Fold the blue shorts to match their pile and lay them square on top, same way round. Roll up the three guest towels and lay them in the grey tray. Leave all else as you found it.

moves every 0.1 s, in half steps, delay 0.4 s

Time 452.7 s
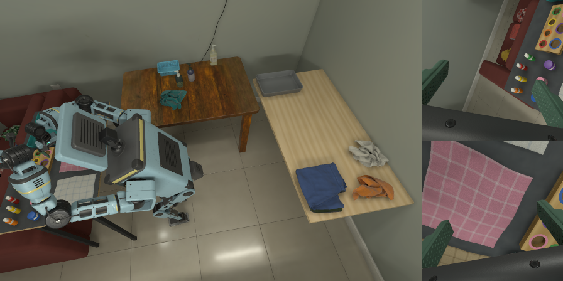C557 R253788426499600499427499432110e292753491 L263706365417553518556581519109e323742316

L511618458477518459500e513508470
L517614456480516459500e515512468
L523604456484514461500e515512471
L527594458490512464500e513514472
L529584461494510466500e513512475
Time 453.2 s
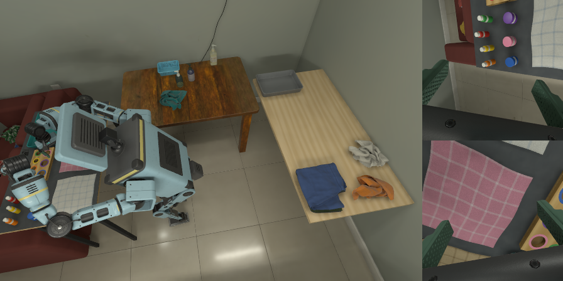C557 R253788426499600499427499432110e292753491 L262742358444582507580556482109e327745306

L529574464496508469500e513508478
L528562468497506473500e511506482
L526552475499506477500e511504485
L521540479500504482500e508506488
L518528484501504486500e505506490
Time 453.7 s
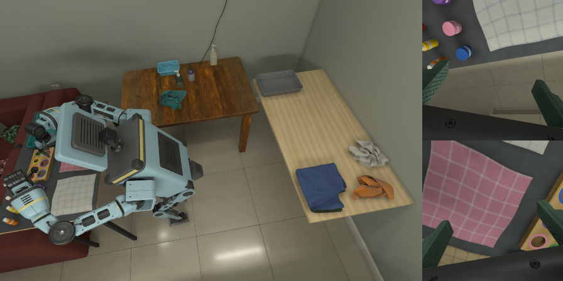C557 R253788426499600499427499432110e292753491 L268770346477597500591521464109e331749297

L512520489501502489500e503504495
L506512495
hold
hold
hold
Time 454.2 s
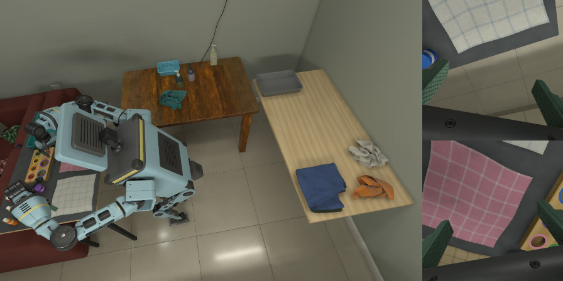C557 R253788426499600499427499432110e292753491 L274783340497600500591503460109e333750293

L500500500
B500500501
B500502503
B501504506
B501505510
B501506513
B501508516
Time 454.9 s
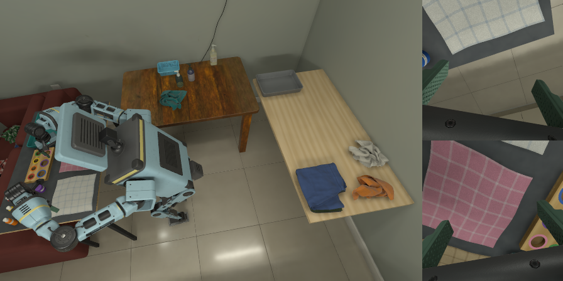C557 R253788426499600499427499432110e292753491 L275785339500600500592500460109e334751293

B502510519
B502511522
B502513525
B503515528
B503516531
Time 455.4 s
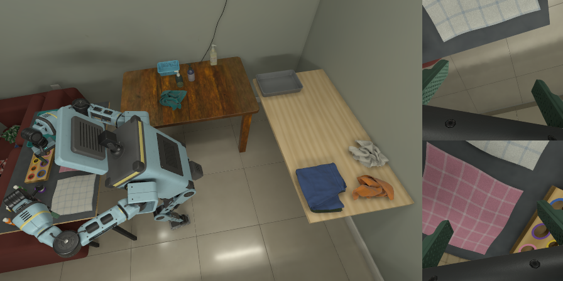C557 R253788415499600499430499428110e289753483 L279785329500600500593500464109e339751287

B503517533
B503518536
B503520539
B503522542
B504523545
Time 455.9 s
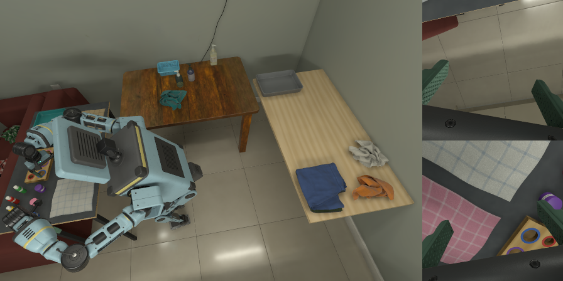C557 R253788392499600499438499421110e282753464 L289785309500600500597500474109e352751274

B504524547
B504526549
B504527552
B504528554
B504529556
